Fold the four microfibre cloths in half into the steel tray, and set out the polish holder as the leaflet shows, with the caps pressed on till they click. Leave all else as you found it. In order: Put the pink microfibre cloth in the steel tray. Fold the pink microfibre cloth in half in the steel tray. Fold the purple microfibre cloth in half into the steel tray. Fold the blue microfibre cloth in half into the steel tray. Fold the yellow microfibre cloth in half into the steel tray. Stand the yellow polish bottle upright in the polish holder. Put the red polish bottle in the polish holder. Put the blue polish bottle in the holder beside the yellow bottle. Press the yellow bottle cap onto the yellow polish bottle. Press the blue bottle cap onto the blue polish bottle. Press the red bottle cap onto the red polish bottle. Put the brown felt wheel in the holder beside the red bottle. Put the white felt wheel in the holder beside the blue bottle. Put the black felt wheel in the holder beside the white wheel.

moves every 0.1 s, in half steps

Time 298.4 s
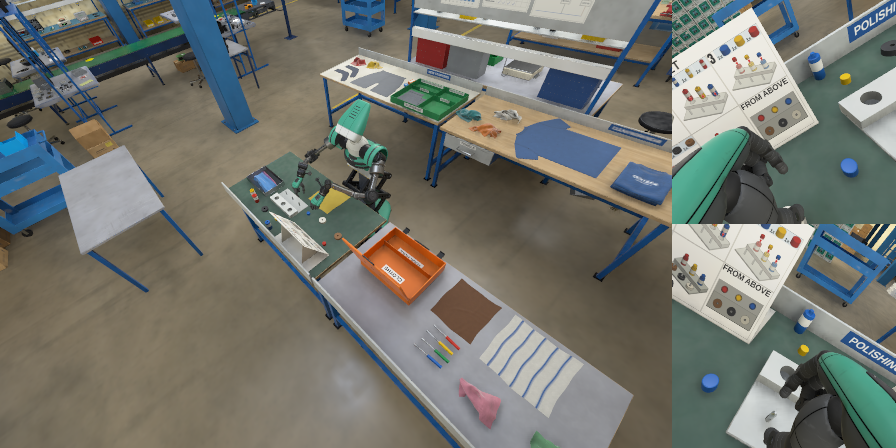C550 R392881645510598485427497432022t515521624i515573626m506543575r490540566l479539559e408870746 L424879609486598511577503563023t515479625i515427625m507456574r490459566l479461560e526871614

R535514533 L538516533
R541522536 L541522536501500498500
R539526534501498498500 L539526534
R536530532503498497500 L536530532503500497500
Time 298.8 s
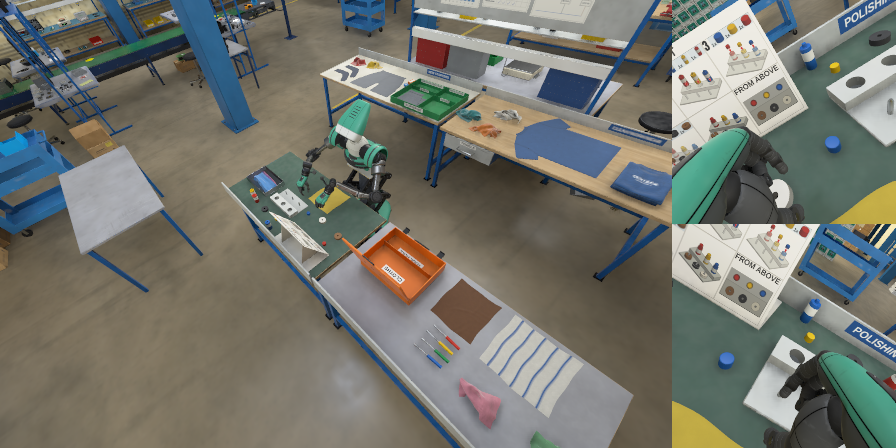C550 R400886653511598486427498431022t515521624i515573626m506543575r490540566l479539559e410874754 L433885616487598512577502564023t515479625i515427625m507456574r490459566l479461560e533875615

R533532529 L533534529
R529534525 L529536525
R523536523503500500500 L524538521501500498500
R521542518 L521542518
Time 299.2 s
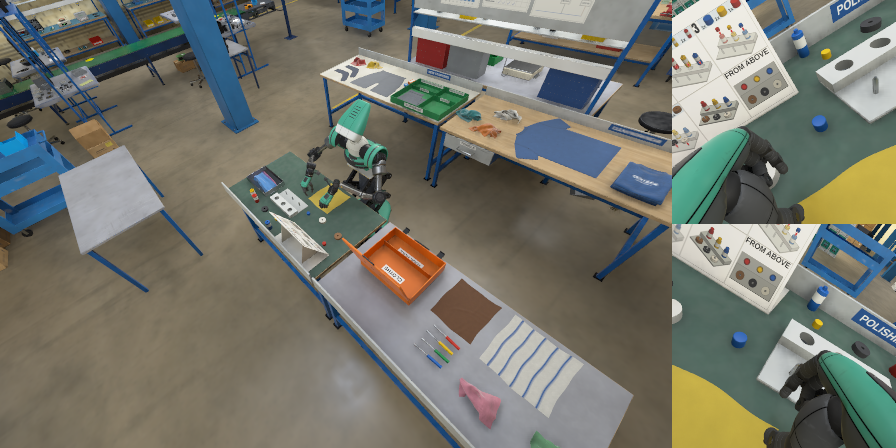C550 R406893658511599487427499431022t515521624i515573626m506543575r490540566l479539559e412877760 L438893621488598513577501564023t515479625i515427625m507456574r490459566l479461560e540878616

R518546516501500498500 L520548517500500497500
R515550513 L517552515
R514550512 L512550511501500498500
R509540508 L508538507
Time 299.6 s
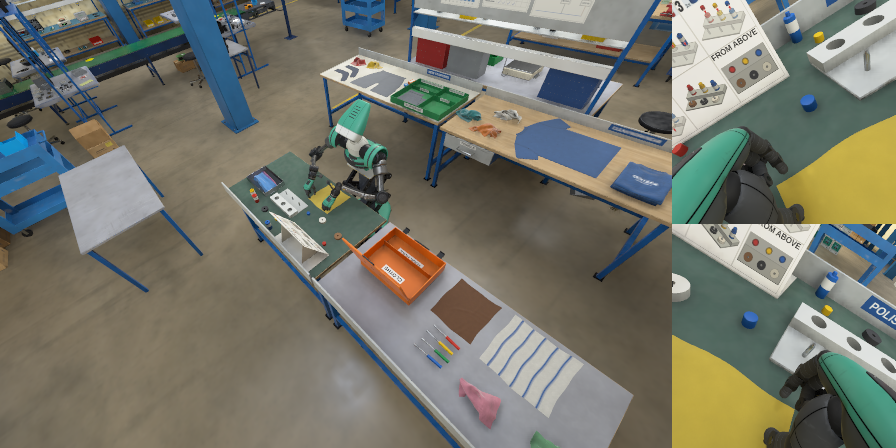C550 R409904661512599488428500431022t515521624i515573626m506543575r490540566l479539559e415880766 L442903624490598514577499564023t515479625i515427625m507456574r490459566l479461560e546881619

R505526504 L505526504
R502512501
hold
hold
L501500498
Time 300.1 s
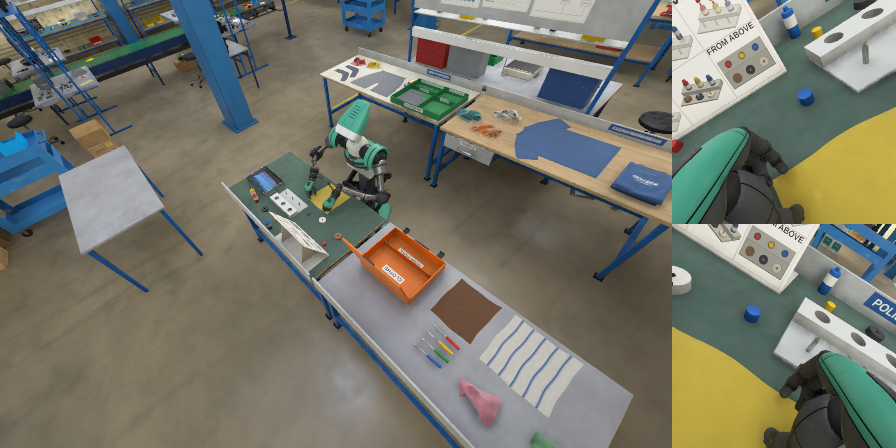C550 R409906661512599488428500431022t515521624i515573626m506543575r490540566l479539559e416881767 L442905625489598514577499564023t515479625i515427625m507456574r490459566l479461560e547882620

R500500500 L500502500
R501508498 L500508500
R501516498 L499514502
R501520498 L499518502
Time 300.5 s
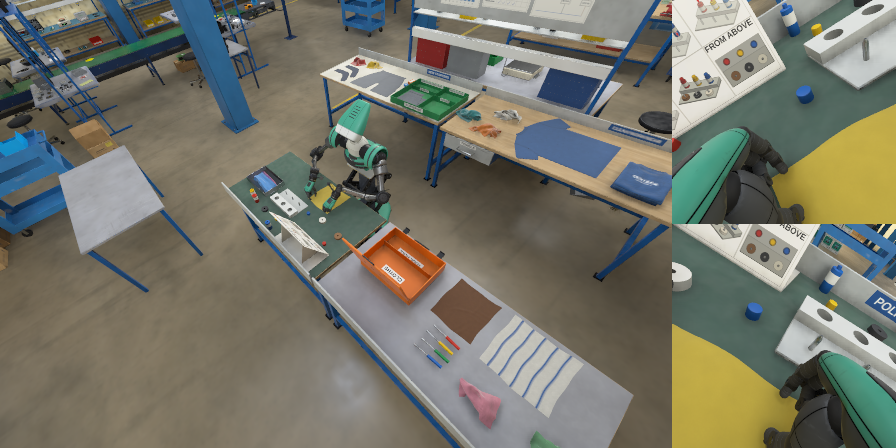C550 R409909661512599487428500431022t515521624i515572626m506543575r490540566l479539559e416882767 L442908624489598514577499564023t515480625i515427625m507456574r490459566l479461560e548883620

R501518498 L500518503
R501520498 L500518503
R501516498 L499516502
R500514500 L499514502
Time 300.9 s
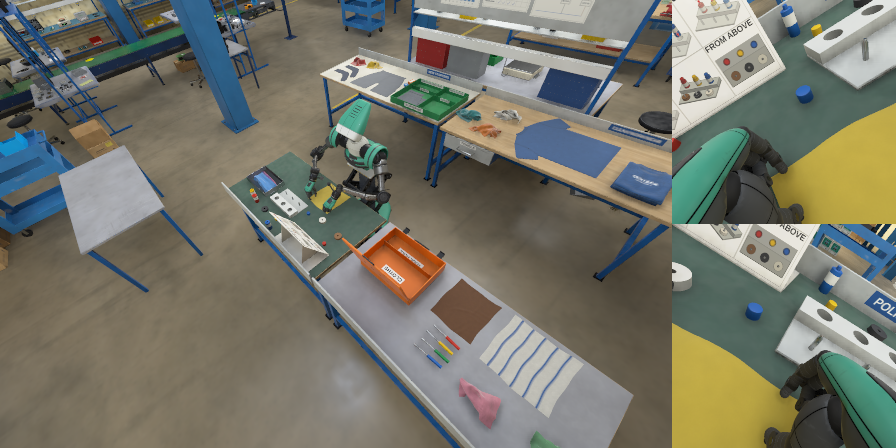C550 R409909661511599487428499431022t515521624i515573626m506543575r490540566l479539559e417882767 L442908625489598514577500564023t514479624i515427625m507456574r490459566l479461560e548883620

Lt501501500
R500512500 L500512500
Li501501500
Rt500499501i499501500
hold
L500510503
Rt501498500
hold
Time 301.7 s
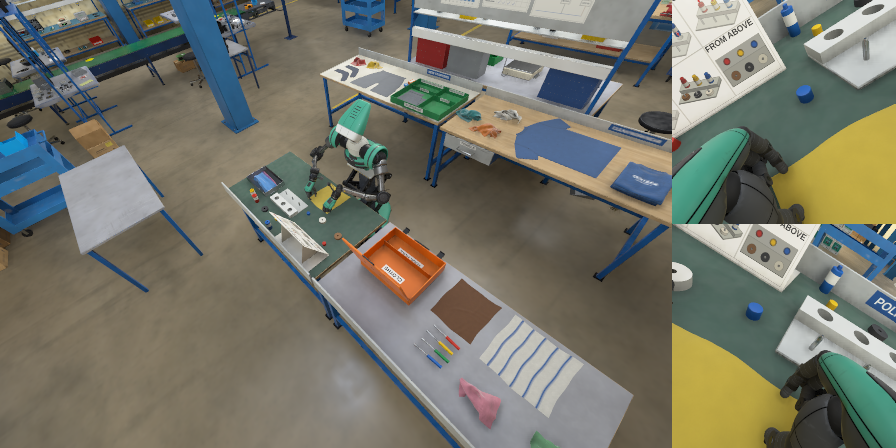C550 R409909661512599487428500431022t515521624i515573625m506543575r490540566l479539559e416882767 L442908624489598514577500564023t515479624i515427625m507456574r490459566l479461560e548883620

Lt501500501
R500510500501500498500
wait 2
R500512500i500501500
Lt501501500
hold
Rt501498501 Li499500500
hold
Lt501501500
R500512500501500498500
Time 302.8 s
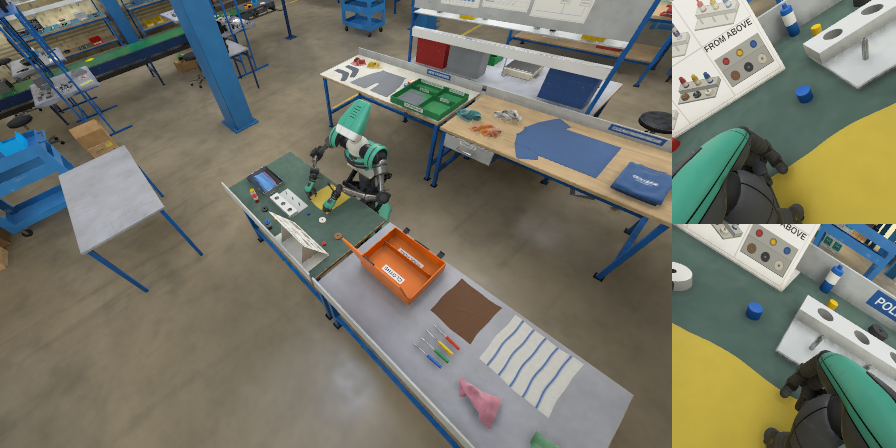C550 R409909661512598487428500431022t515521625i515573625m506543575r490540566l479539559e416882767 L442908625489598514577499564022t515479624i515427625m507456574r490459566l479461560e548883620

Rt502497500
R500510500501500498500 L500510500501500498500
Lt502502501
L500512500
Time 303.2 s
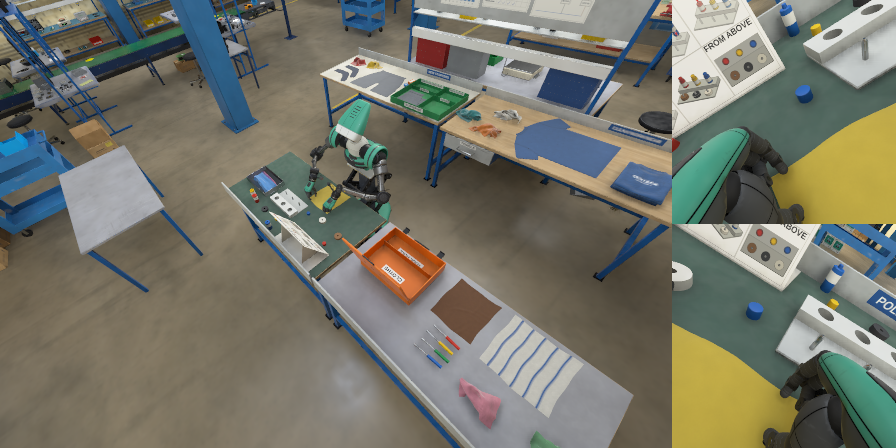C550 R409909661512598488428500431023t516520624i515573625m506543575r490540566l479539559e416882767 L442908624489598514577499564023t515480624i515428625m507456574r490459566l479461560e548883620

R500512500t501498500
Li500499501
hold
Rt501500500i500501500
Rt500506499i500495499m500500498r500500499l500500499 L500512503
Rt500512498i501489498m501500497r500500497l500500497
